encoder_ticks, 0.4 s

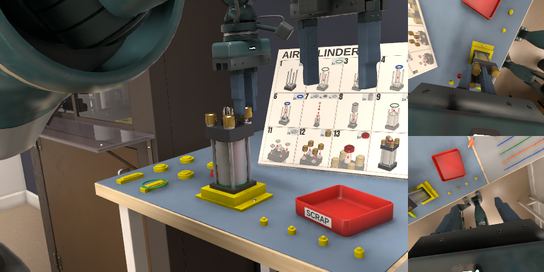R joints 128 61 -114 123 -71 89 -108, 364 -249 250, 1 -1 -100, -24 -97 1, 82. L joints 121 3 -129 85 -51 62 151, 472 6 179, 0 1 -100, -100 -2 0, 20. Torso joints 412. Base. Camera -113 -530 310, 65 73 -22, 73 -68 -8
3499,2743,747,3448,1238,3055,818,82,3427,2088,580,3013,1468,2759,3768,20,412,0,0,2048

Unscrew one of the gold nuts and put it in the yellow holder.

3499,2742,748,3448,1238,3055,818,82,3455,2109,605,3023,1478,2793,3724,15,412,0,0,2048
